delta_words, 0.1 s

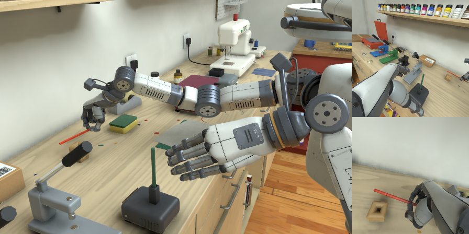R -275 453 912, -21 96 -20, -72 -2 70, 0, tips 17 35 106, 19 54 108, 7 43 68, -10 41 61, -22 40 55. L 44 292 511, -44 66 61, 86 10 50, 96, tips 15 12 123, 21 -106 124, 4 -106 125, -13 -107 122, -28 -104 102. Camera 1407, 0 40 91, 100 0 0

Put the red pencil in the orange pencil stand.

R right 13 up 37 away 1 tipaway 7 ccw 9 tipright 2t500502499i500498499m500500500r500500500l500500500 L right 0
